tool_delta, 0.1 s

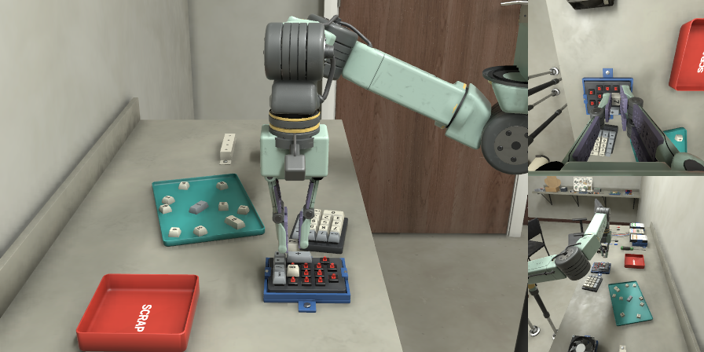R 35 399 739, 0 100 0, -100 0 3, 14. Base. Camera 498, 0 39 92, 100 1 0

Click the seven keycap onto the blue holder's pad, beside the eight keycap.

R501500510500500500496 B500500500
